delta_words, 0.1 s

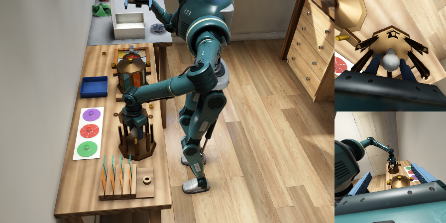R -147 645 1457, 3 7 -100, -100 -8 -3, 110. L -132 943 866, 0 100 0, 64 0 -76, 52. Base. Camera 1033, 0 69 73, 100 0 0

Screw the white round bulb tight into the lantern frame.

R right 0 L right 0 ccw 29 tipright 1 B500500500
